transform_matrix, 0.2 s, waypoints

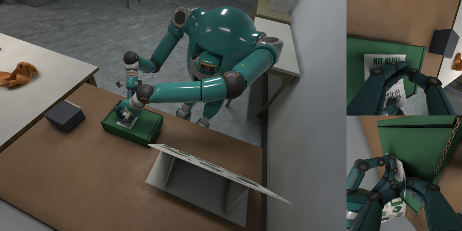R 553 -120 102, 51 54 -66, -63 -28 -72, 0, tips 0 -5 144, 12 6 146, -12 5 145. L 627 -122 91, 25 -50 -83, 35 -75 56, 0, tips 0 6 145, 12 -3 146, -12 -2 146. Base. Camera 851 311 702, -52 -34 -78, -64 76 9
right matrix: 0.579 -0.634 0.513 0.553 -0.790 -0.281 0.545 -0.120 -0.201 -0.720 -0.664 0.102; gripper: 0.000; thumb: 0.000 -0.005 0.144; index: 0.012 0.006 0.146; middle: -0.012 0.005 0.145
left matrix: 0.904 0.346 0.252 0.627 0.428 -0.755 -0.498 -0.122 0.018 0.557 -0.830 0.091; gripper: 0.000; thumb: 0.000 0.006 0.145; index: 0.012 -0.003 0.146; middle: -0.012 -0.002 0.146
base: 0.000 0.000 0.000

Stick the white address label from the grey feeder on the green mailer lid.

right matrix: 0.579 -0.634 0.513 0.553 -0.790 -0.281 0.545 -0.120 -0.201 -0.721 -0.663 0.102; thumb: 0.000 0.022 0.126; index: 0.012 -0.021 0.130; middle: -0.012 -0.018 0.132
left matrix: 0.904 0.346 0.252 0.627 0.427 -0.755 -0.497 -0.122 0.018 0.557 -0.830 0.089; thumb: 0.000 0.004 0.144; index: 0.012 -0.002 0.145; middle: -0.012 -0.002 0.145
